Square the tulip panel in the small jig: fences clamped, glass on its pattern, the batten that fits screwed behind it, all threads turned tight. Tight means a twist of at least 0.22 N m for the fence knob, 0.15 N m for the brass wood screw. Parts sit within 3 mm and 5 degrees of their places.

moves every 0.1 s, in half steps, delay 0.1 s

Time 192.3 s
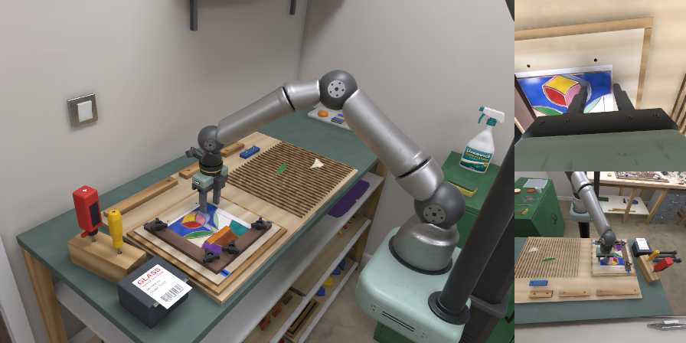C530 R477679490500600500557500582035e556576485

R500500500500500500480
hold
hold
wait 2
R500506500
R500512500
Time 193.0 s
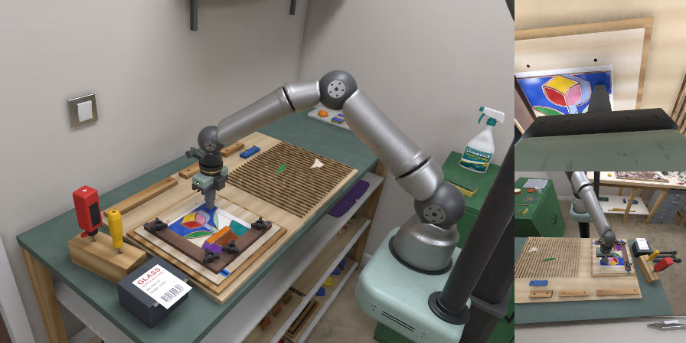C530 R477679490500600500557500582000e556576485

R498510496
R495506492
R493506489
R493506487
R490506485
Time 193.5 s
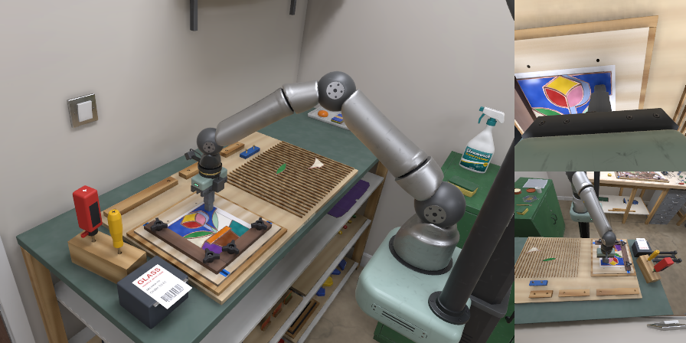C530 R476680489500600500557500582000e555577484

R492506485
R495506490
hold
hold
R502474500
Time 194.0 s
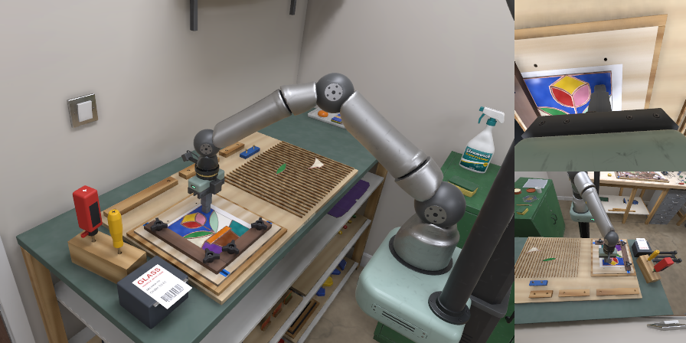C530 R474680486500600501557500582000e553578483

R507444507500494500536
R532442541500474500500
R558464573500454500500
R571484591498442500500e564476560
R576496595500438498500e565488566
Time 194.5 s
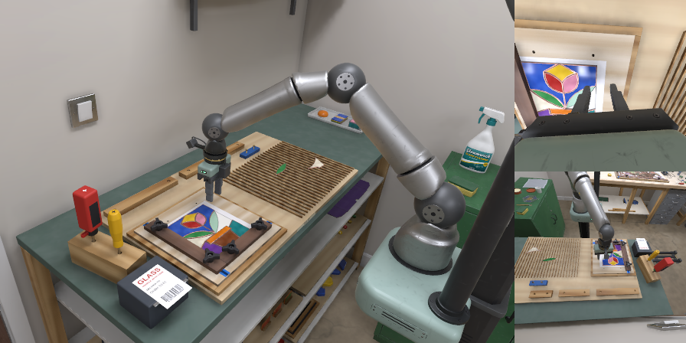C530 R481670495500600501540499592036e562571487

R576502599500438498500
R576504599500436500500
R576504599500436500500
R576504597500436500500
R576504597500436500500
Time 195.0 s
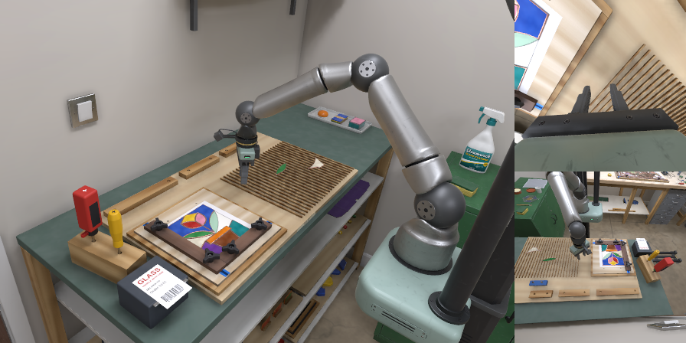C530 R503670522500600500480500598036e580569504

R578502599500436500500
R578502599500438498500e567518550
R576504597500438498500
R576504597500436500500
R572506593500440500500
